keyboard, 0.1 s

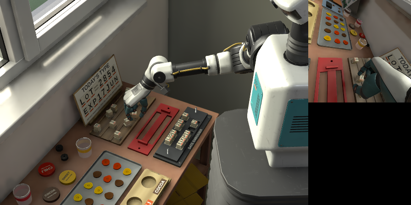R -83 1204 1263, 0 100 0, -92 0 -40, 15, tips 15 26 124, 16 68 125, 6 43 74, -10 40 66, -22 39 59. Base. Camera 1275, -1 67 74, 100 1 0

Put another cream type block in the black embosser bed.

> a10 f3 w4 q3 x1
